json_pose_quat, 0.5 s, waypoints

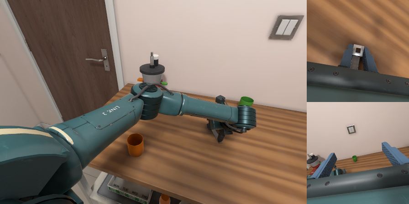R 368 -262 478, 97 24 -7, 24 -97 1, 110. L 631 93 19, 50 40 -77, 62 -79 0, 24. Base. Head 34 34. Camera 102 50 460, 68 47 -56, 57 -82 0
{"right": {"position": [0.368, -0.262, 0.478], "rotation": [0.081, -0.725, -0.092, -0.677], "gripper": 0.110}, "left": {"position": [0.631, 0.093, 0.019], "rotation": [0.112, -0.888, -0.308, -0.323], "gripper": 0.024}, "base": [0.000, 0.000, 0.000], "head": [0.601, 0.600]}

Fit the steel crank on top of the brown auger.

{"left": {"position": [0.634, 0.113, 0.054], "rotation": [0.110, -0.888, -0.307, -0.323], "gripper": 0.000}}
